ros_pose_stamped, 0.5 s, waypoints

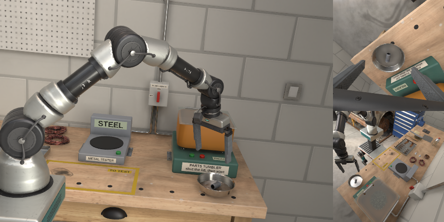R 345 -576 177, 19 -19 -96, 70 71 0, 128. Camera -882 -362 695, 96 -2 -29, 1 -100 10
pose: {position: {x: 0.3452, y: -0.5756, z: 0.1772}, orientation: {x: 0.377, y: 0.916, z: -0.052, w: 0.123}}
gripper: {position: 0.1280}

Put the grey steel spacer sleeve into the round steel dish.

finished: true
